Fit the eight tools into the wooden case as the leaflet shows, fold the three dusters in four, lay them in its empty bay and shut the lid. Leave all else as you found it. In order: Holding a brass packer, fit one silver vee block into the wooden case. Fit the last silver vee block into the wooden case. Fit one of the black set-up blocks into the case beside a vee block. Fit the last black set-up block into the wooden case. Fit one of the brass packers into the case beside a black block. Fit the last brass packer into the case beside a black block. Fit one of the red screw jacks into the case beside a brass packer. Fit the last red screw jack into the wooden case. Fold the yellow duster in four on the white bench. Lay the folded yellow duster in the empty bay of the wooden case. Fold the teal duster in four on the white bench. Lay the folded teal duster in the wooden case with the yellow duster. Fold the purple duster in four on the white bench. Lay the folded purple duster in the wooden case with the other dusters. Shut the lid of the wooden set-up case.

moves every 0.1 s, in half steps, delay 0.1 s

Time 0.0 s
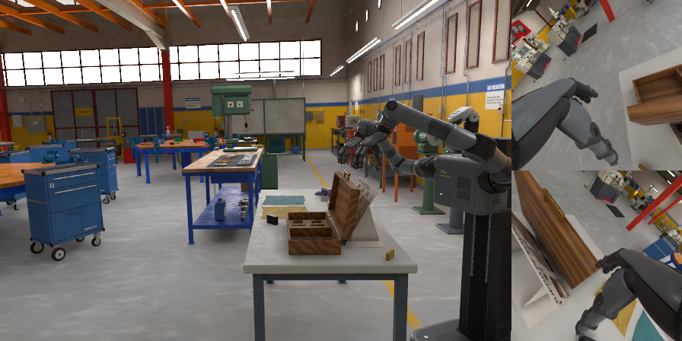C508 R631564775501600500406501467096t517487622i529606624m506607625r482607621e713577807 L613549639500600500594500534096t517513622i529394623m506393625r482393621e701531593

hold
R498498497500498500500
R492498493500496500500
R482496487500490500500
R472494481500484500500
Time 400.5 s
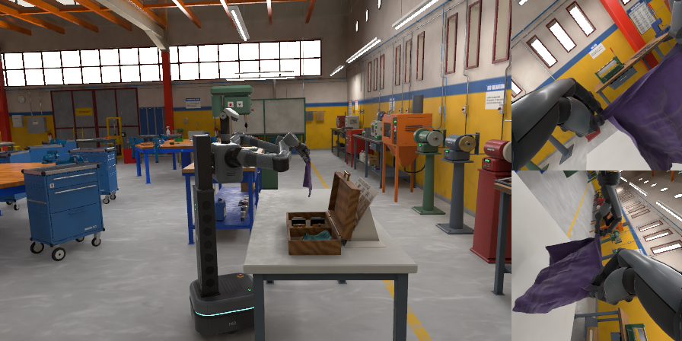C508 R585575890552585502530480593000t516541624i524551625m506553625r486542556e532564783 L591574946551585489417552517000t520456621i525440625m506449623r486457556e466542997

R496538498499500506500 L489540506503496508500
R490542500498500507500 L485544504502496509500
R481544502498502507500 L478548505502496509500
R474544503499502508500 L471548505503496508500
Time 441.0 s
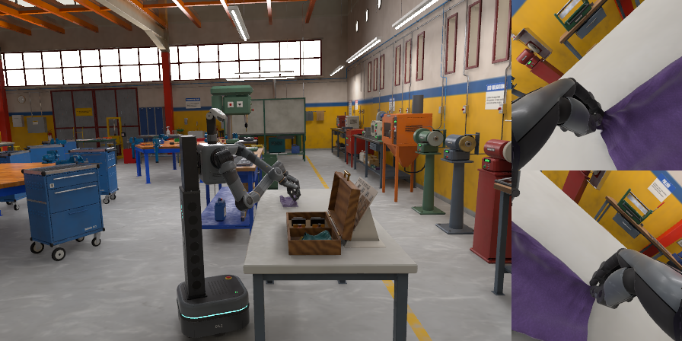C508 R560640878511599500599489501000t518544621i525558624m506553622r486543556e477627812 L567640937505600499401505511000t517452620i524445624m506447623r486457556e465561981

R483512501 L499508498
R481512502500500503500 L499508498501500502500
R481510502501500504500 L499508498
R482510499501500504500 L499508498
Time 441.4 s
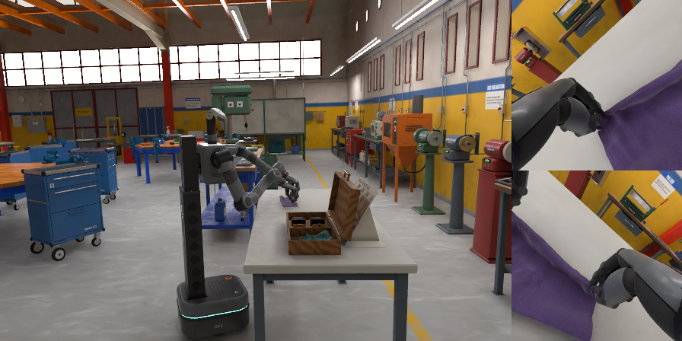C508 R556643878508600500600492501000t518544621i525558624m506553622r486543556e475628812 L567642936504600500401504512000t517452620i524445624m506447623r486457556e466562980

R484508500500500503500 L499508498
R490506500500500503500 L499506498498500501500
R496504501
R497502500
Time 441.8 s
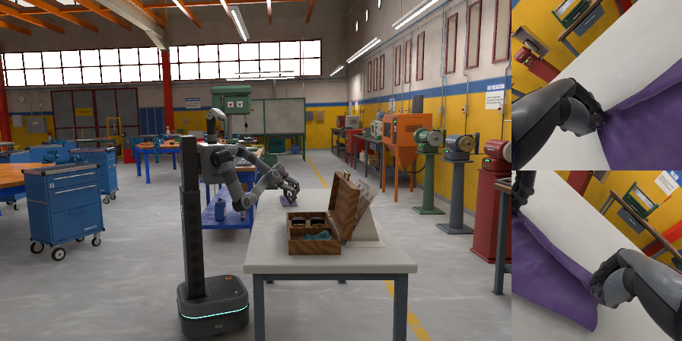C508 R553644878506600500600494501000t518544621i525558624m506553622r486543556e473629812 L566643936504600500401504512000t517452620i524445624m506447623r486457556e466563980

L500500500
hold
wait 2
Rt501509496i499492497m500499499r500499502 Lt502493496i499506497m500503497r500501502
R500500500t500493501i500503500m500509502r500499505 Lt500509502i500496500m500493500r500501505
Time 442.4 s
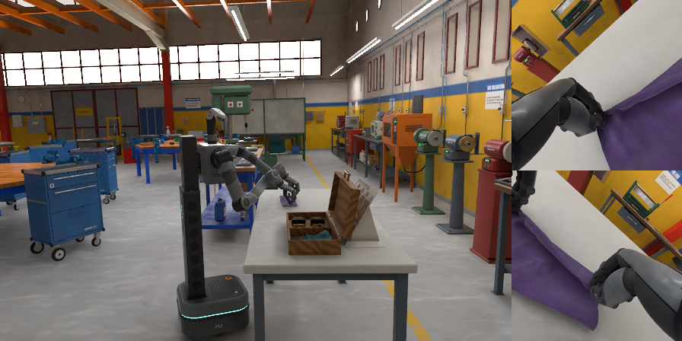C508 R553645878505600500600495501000t518544621i525558624m506553622r486543556e473629812 L566644936504600499401504512000t517452620i524445624m506447623r486457556e466563980

Rt499480503i501511501m500516503r500498509 Lt500521504i501488501m500485502r500503507
Rt499477503i501513501m500517503 Lt499524504i501488501m500484502r500502507
Rt499483502r500499505 Lr500500506
Rt500493500m500504500 Lt500508500m500496500r500500504
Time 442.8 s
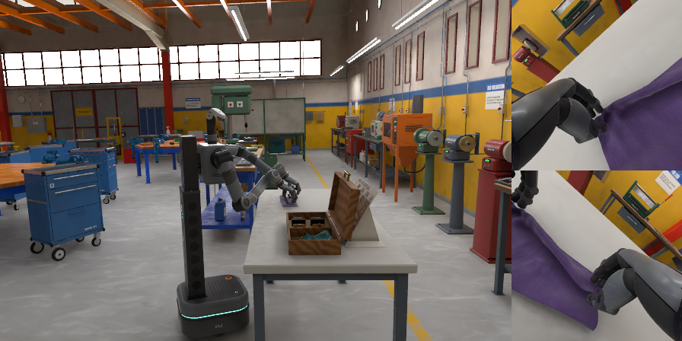C508 R553645878505600500600495501030t517524624i526570625m506570625r487541565e473629812 L566644936504600499401504512026t517474623i525432625m506431624r487460565e466563980

Rr500500501 Lt500502500
Rr500500501 Lm500501500
hold
hold
hold
